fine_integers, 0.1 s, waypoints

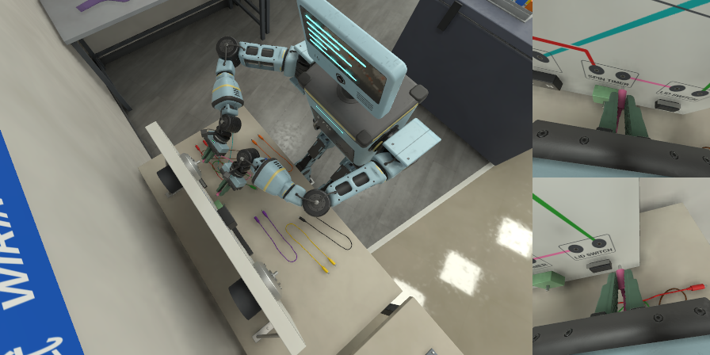R 591 -263 151, 75 0 -67, 1 -100 0, 11. L 617 -90 155, 74 0 -67, 1 -100 0, 12. Base. Camera 648 297 1133, -21 -31 -93, -81 59 -1
59058,-26261,15114,-28676,-149,-12826,1126,61682,-8953,15480,28666,122,12808,1158,0,0,0

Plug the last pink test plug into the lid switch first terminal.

59003,-26211,15102,-28743,42,-12694,0,62623,-8687,14893,28476,142,13191,42,65,56,0
